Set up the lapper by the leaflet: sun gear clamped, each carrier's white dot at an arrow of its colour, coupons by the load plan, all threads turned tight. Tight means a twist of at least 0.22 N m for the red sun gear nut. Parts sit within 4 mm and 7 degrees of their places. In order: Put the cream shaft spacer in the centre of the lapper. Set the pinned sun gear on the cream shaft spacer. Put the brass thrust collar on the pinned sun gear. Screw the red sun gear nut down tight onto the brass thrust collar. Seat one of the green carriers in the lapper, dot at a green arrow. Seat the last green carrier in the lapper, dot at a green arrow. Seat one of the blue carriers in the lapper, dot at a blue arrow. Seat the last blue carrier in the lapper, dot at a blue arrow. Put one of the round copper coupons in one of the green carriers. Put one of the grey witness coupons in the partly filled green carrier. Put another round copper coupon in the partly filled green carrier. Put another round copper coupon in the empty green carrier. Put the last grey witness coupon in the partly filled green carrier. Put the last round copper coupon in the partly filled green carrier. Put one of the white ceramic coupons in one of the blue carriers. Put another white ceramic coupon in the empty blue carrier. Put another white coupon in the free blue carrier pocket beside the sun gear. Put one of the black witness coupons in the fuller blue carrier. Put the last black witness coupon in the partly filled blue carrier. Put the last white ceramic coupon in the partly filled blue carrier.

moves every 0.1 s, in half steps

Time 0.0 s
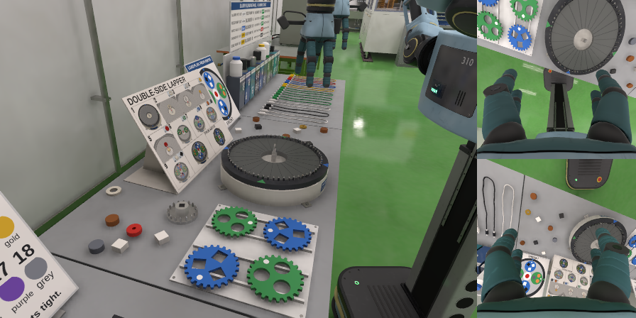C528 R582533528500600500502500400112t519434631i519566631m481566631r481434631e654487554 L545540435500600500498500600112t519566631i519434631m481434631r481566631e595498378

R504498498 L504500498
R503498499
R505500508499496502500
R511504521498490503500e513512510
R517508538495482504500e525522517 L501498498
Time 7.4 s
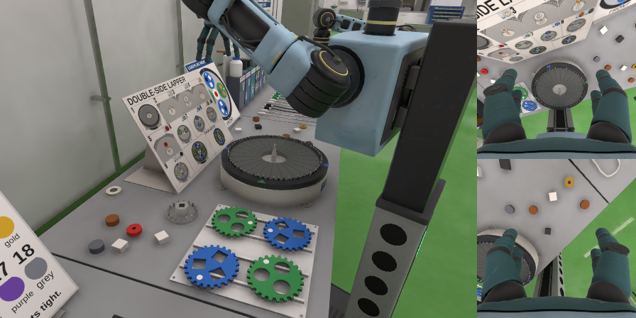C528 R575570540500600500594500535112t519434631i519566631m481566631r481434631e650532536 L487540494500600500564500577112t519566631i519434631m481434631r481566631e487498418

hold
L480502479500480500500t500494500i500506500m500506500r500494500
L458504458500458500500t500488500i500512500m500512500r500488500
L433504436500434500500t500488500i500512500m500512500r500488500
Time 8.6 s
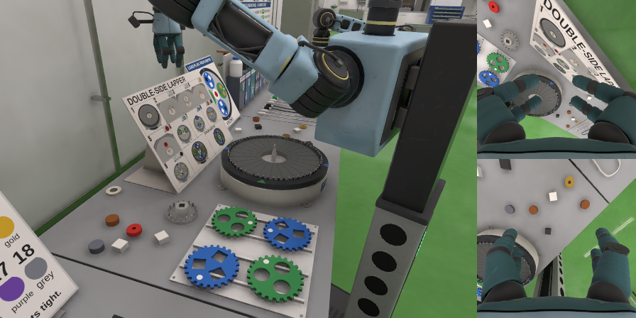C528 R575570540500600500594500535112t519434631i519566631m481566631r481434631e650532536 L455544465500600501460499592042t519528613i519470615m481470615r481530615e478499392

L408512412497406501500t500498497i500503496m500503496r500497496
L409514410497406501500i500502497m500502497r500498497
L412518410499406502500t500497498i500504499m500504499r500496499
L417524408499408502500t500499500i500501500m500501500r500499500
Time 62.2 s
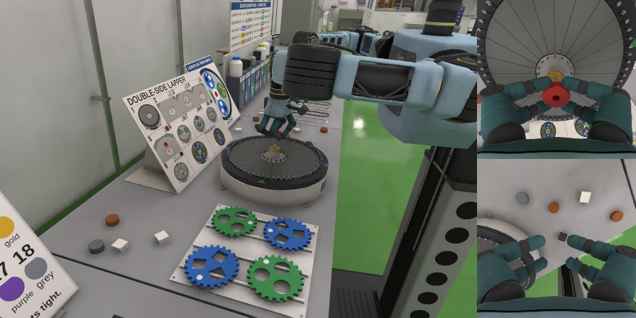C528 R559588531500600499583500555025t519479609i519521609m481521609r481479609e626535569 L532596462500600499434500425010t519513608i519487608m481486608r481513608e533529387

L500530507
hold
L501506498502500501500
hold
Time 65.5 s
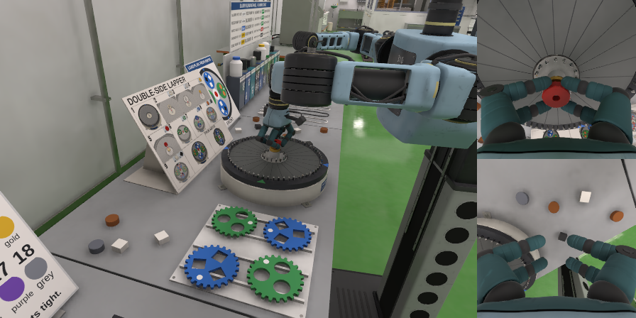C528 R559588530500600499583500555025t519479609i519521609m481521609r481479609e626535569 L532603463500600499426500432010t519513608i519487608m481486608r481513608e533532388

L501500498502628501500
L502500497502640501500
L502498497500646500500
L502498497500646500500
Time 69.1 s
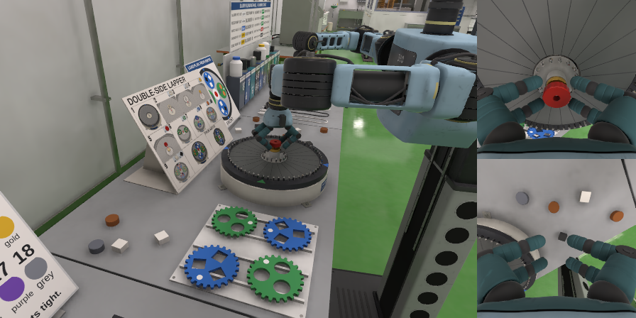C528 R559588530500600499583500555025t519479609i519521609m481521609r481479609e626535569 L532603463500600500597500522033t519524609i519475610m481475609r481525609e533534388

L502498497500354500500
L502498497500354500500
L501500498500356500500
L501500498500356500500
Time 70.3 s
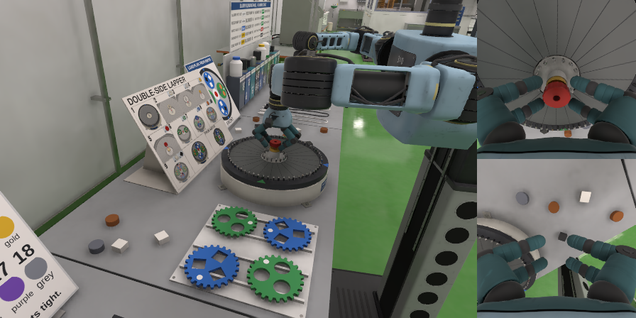C528 R559588530500600499583500555025t519479609i519521609m481521609r481479609e626536569 L532603463500600500406500534033t519524609i519475610m481475609r481525610e533534388

L501498498500354500500
L501498498500354500500t500495500i500504500m500505500r500496500
L501500498500354500500
L501500498500354500500t500495500i500505500m500505500r500496500e501492503
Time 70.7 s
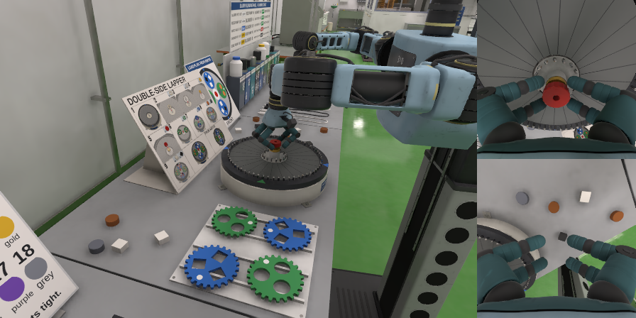C528 R559588530500600499583500555025t519479609i519521609m481521609r481479609e626536569 L532603463500600500411500454026t519520609i519478610m481479609r481522609e533534388

L502500497500354500500t500495500i500506500m500505500r500495500
L502498497500362500500t500495500i500506500m500505500r500495500
L501498498500400500500t500495500i500506500m500505500r500495500
Lt500495500i500506500m500505500r500495500
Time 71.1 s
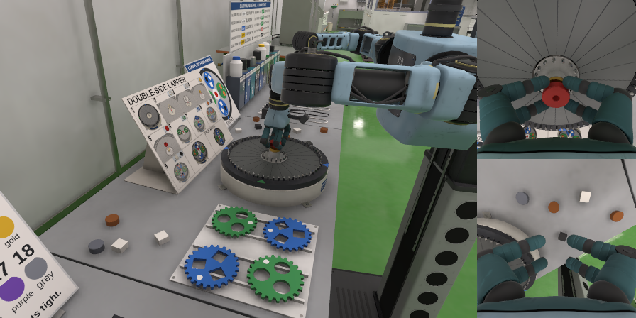C528 R559588530500600499583500555025t519479609i519521609m481521609r481479609e626536569 L532603463500600499461500408014t519514609i519485610m481484609r481517609e533533388

Lt500495500i500500499m500505500r500495500
Lt500500499m500500499r500495500
Lt500499498i500503498m500502498r500498498
Lt500498498i500507497m500505497r500497497
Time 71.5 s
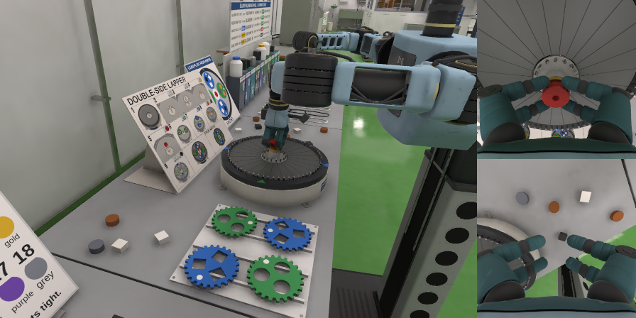C528 R559588530500600499583500555025t519479609i519521609m481521609r481479609e625536569 L532603463500600500466500406012t519513609i519485609m481485609r481514610e533533388

L503498499500524500500i500506497m500505497r500498497
L501498498500568500500i500505498
L502498497500608500500r500497498
L502498497502632501500
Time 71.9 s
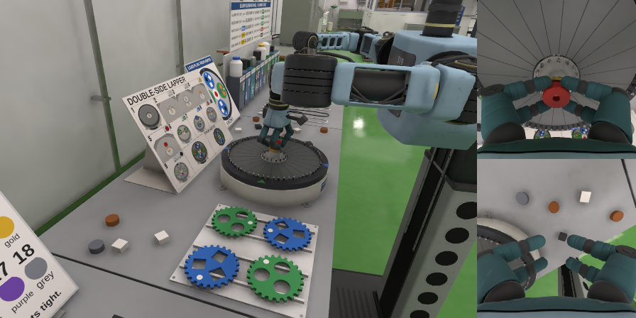C528 R559588530500600499583500555025t519479609i519521609m481521609r481479609e626536569 L532604463500600499433500426010t519513609i519486609m481486609r481514609e533533388

L501498498500642500500t500497498i500505497r500496497
L501498498500644500500m500504497r500495497
L501498498500646500500
L501498498500646500500
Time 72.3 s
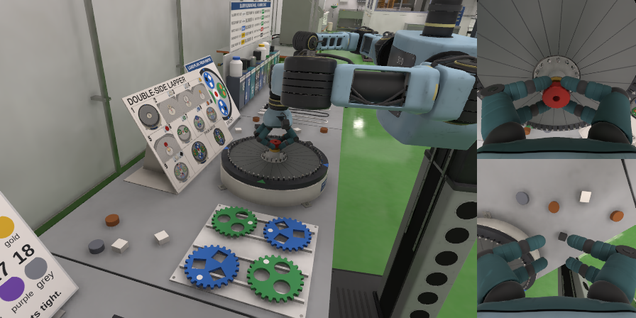C528 R559588530500600499583500555025t519479609i519521609m481521609r481479609e626536569 L532604463500600500400500497010t519512608i519486609m481486609r481514609e533534388

L502498497500646500500
L502498497500646500500
L502498497500646500500
L502498497500646500500
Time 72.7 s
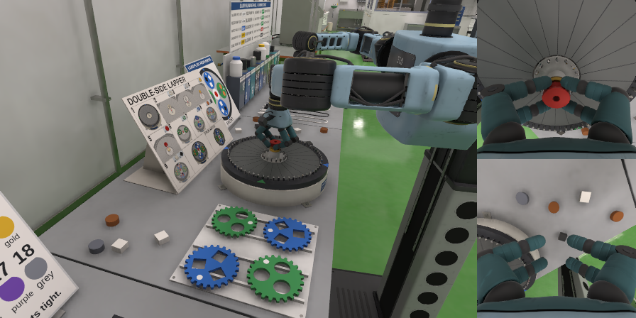C528 R559588530500600499583500555025t519479609i519521609m481521609r481479609e626536569 L532604463500600499423500564010t519512608i519486609m481486609r481514609e533534388

L502496497500644500500e500494500
L502496497501644498500
L502496497501646498500
L502498497501646498500
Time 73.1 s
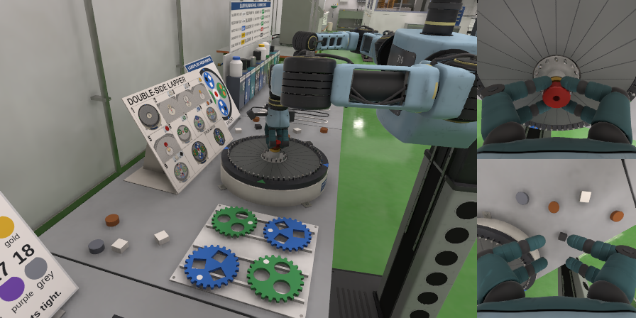C528 R559588530500600499583500555025t519479609i519521609m481521609r481479609e626535569 L532604463500600499505501600010t519512608i519487609m481486609r481514609e533534388

L502498497502646501500
L502496497502646501500
L502496497502646501500
L502496497500646500500
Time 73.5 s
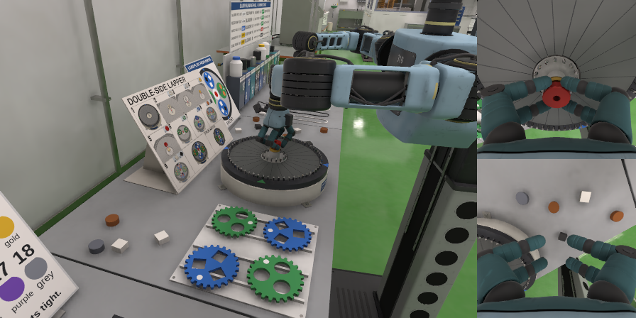C528 R559588530500600499583500555025t519479609i519521609m481521609r481479609e626535569 L532604463500600500577500564010t519512608i519487609m481486609r481514609e533534388

L502496497500644500500
L502496497500644500500
L502496497500646500500
L502496497500646500500
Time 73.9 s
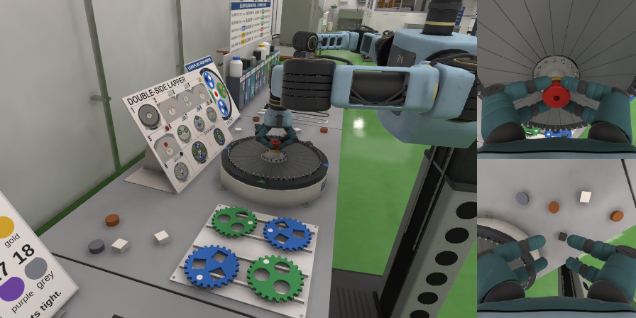C528 R559588530500600499583500555025t519479609i519521609m481521609r481479609e626535569 L532604463500600500600500498010t519512608i519487609m481486609r481514609e533534388

L502496497500646500500
L502496497500646500500
L502496497500646500500
L502496497500646500500
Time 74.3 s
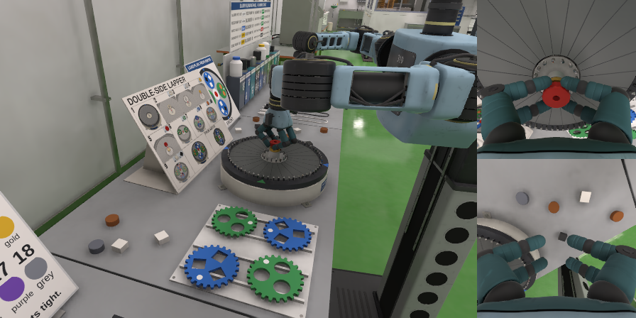C528 R559588530500600499583500555025t519479609i519521609m481521609r481479609e626535569 L532604463500600500559500419010t519512608i519487609m481486609r481514609e533535388

L502496497500620500500t500499500i500502499m500502499r500498499
L501498498500576500500t500501500i500500499m500501500r500501500
L501498498500536500500t500502500i500498500m500498500r500502500
Lt500504500i500496500m500496500r500504500
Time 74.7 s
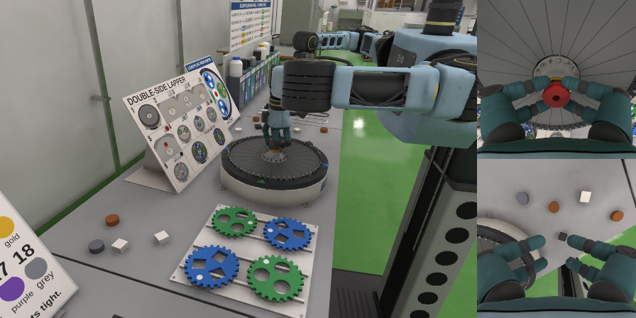C528 R559588530500600499583500555025t519479609i519521609m481521609r481479609e626535569 L532604463500600500519500402013t519514609i519485609m481485609r481516609e533535388

Lt500511500i500490500m500489500r500510500
Lt500512500i500489500m500488500r500510500
Lt500508500i500493500m500493500r500506500
Lt500502500i500498500m500498500
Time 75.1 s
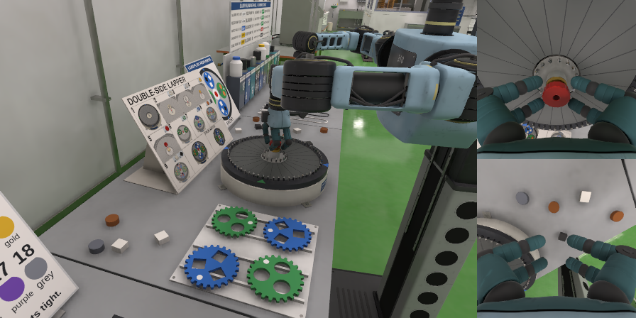C528 R559588530500600499583500555025t519479609i519521609m481521609r481479609e626535569 L532604463500600500519500402034t519525609i519475610m481475609r481525610e533535388

L502500497500476500500
L502500497500432500500e499496502
L502498497500392500500
L501498498500368500500
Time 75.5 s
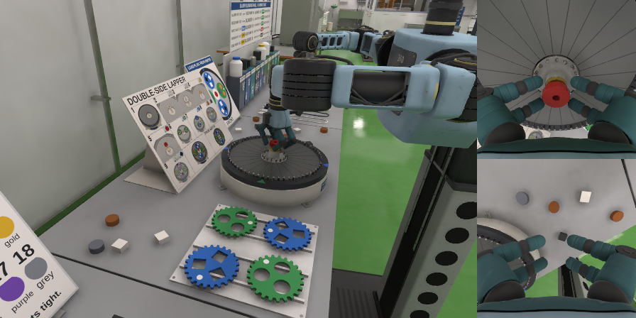C528 R559588530500600499583500555025t519479609i519521609m481521609r481479609e626535569 L532604463500600500554500416033t519525609i519476610m481475609r481525610e533534388

L501498498500358500500
L501500498502356501500
L502500497502354501500
Re497502501 L502500497502354501500e500496500
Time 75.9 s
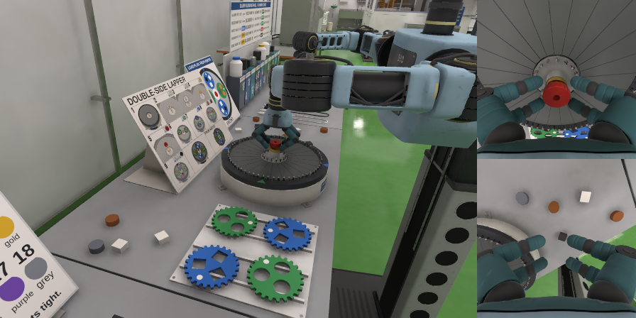C528 R559588530500600499583500555025t519479609i519521609m481521609r481479609e626535569 L532604463500600500598500482033t519525609i519476610m481475609r481525610e533535388

L502498497500354500500
L501498498500356500500
L501498498500356500500
L501498498500356500500
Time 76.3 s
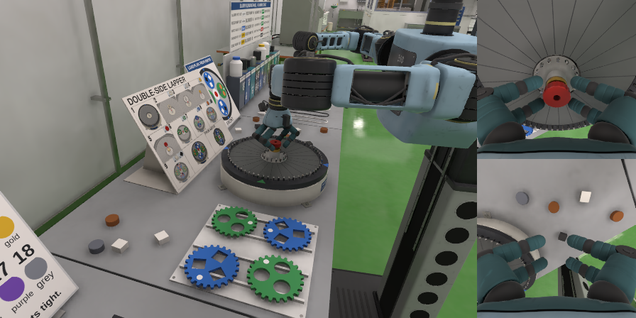C528 R559588530500600499583500555025t519479609i519521609m481521609r481479609e626535569 L532604463500600500580500560033t519525609i519476610m481475609r481525610e533534388

L502498497500354500500
L502500497500354500500
L502500497500354500500
L501500498499354502500
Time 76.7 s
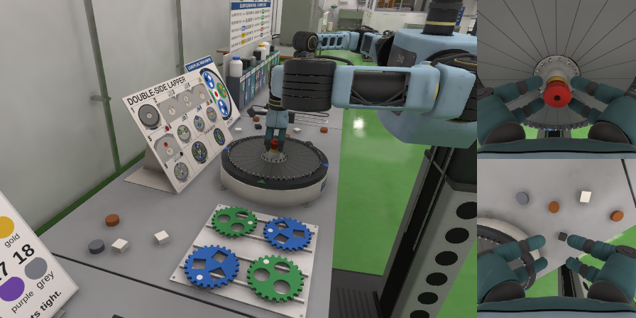C528 R559588530500600499583500555025t519479609i519521609m481521609r481479609e626535569 L532604463501600500511500599033t519525609i519476610m481475609r481525610e533534388

L501498498499354502500e502496501
L503498499500356500500
L503498499500356500500
L502498497500356500500
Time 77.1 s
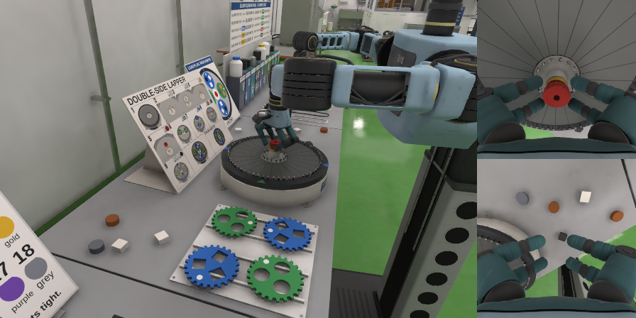C528 R559588530500600499583500555025t519479609i519521609m481521609r481479609e626535569 L532604463500600500443500582033t519525609i519476610m481475609r481525610e533534388

L502500497500354500500
L501500498500354500500
L501500498500354500500e501492503
L501498498500354500500
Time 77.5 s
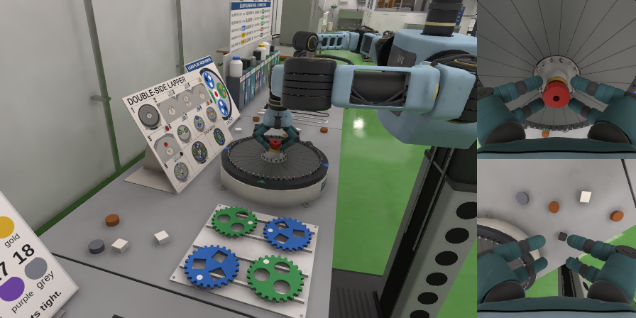C528 R559588530500600499583500555025t519479609i519521609m481521609r481479609e626535569 L532604463500600500400500503033t519525609i519476610m481475609r481525610e533534388

L501498498500354500500t500495500i500504499m500505499r500496499
L503498499500356500500
L501500498500356500500t500495500i500505500m500505500r500495500
L502500497500356500500t500495500i500505500m500505500r500495500
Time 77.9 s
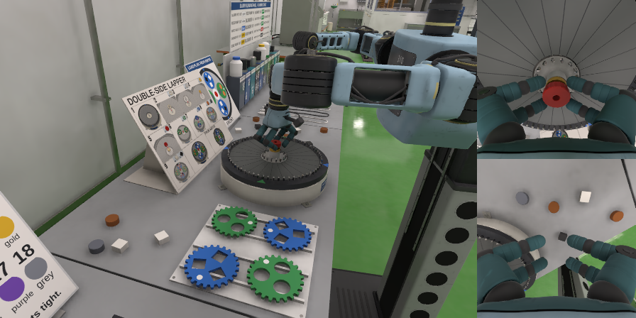C528 R559588530500600499583500555025t519479609i519521609m481521609r481479609e626535569 L532604463500600500430500429023t519519609i519480609m481480609r481520609e533533388

L502500497500378500500t500495500i500505500m500505500r500495500
L502498497500422500500t500495500i500505500m500505500r500495500
L501498498t500495500i500505500m500505500r500495500
Lt500495500i500505500m500499500r500495500
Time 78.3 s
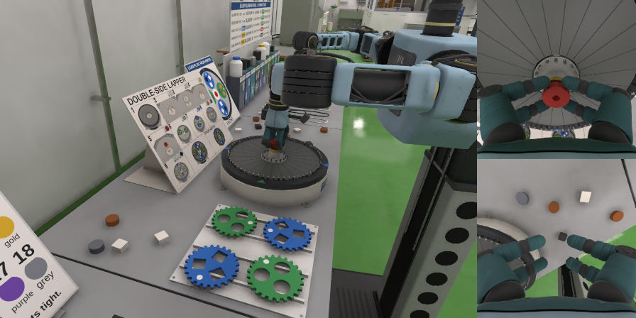C528 R559588530500600499583500555025t519479609i519521609m481521609r481479609e626535569 L532604463500600500466500406012t519513609i519485609m481485609r481515609e533533388

Lt500500499i500501500m500501500r500499500
Lt500499499i500503498m500503498r500498498
L501500498500508500500t500499498i500503497m500505497r500497497
L501500498500546500500
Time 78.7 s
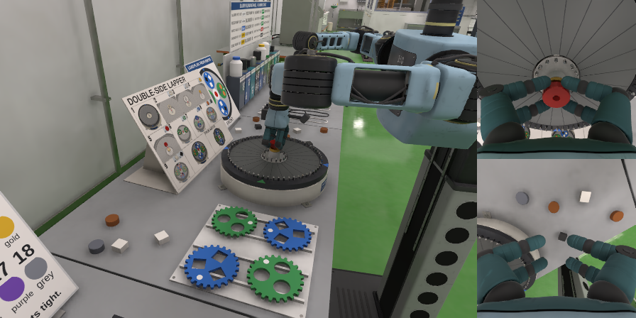C528 R559588530500600499583500555025t519479609i519521609m481521609r481479609e626535569 L532604463500600500464500407011t519513609i519486609m481486609r481515609e533533388

L501498498500590500500m500503498
L501498498500624500500
L501498498500638500500i500503498
L501498498500642500500i500504498m500503498
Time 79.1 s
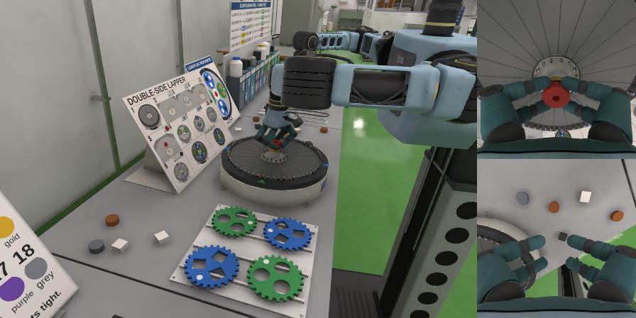C528 R559588530500600499583500555025t519479609i519521609m481521609r481479609e626535569 L532604463500600500414500448011t519513608i519486609m481486608r481514609e533534388

L502498497500644500500t500498499i500504497m500504498r500496498
L502498497500646500500
L502498497500646500500
L502498497500646500500m500503498
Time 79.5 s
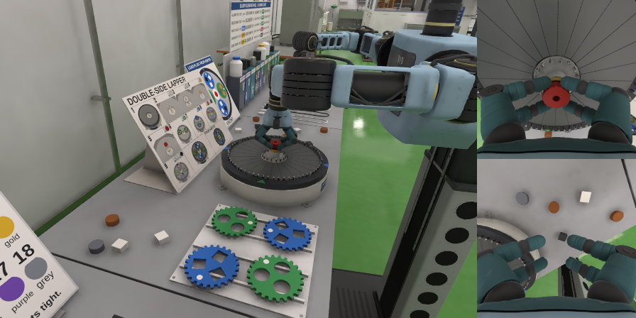C528 R559588530500600499583500555025t519479609i519521609m481521609r481479609e626535569 L532604463500600500404500527010t519512608i519486608m481486608r481514609e533534388

L502498497500646500500
L502498497500646500500
L502496497500646500500
L502496497500646500500e500494500
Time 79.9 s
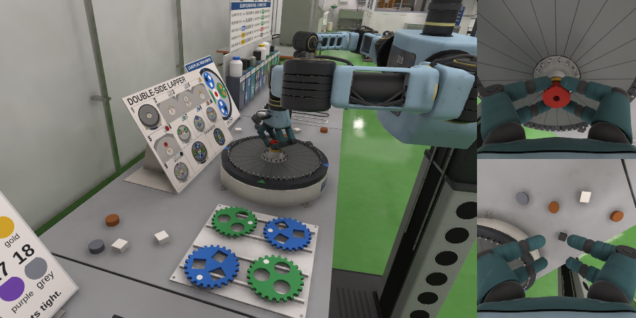C528 R559588530500600499583500555025t519479609i519521609m481521609r481479609e626535569 L532604463500600499455501589010t519512608i519487608m481486608r481514609e533535388

L502496497500646500500
L502498497500646500500
L502498497500646500500
L502496497501646498500
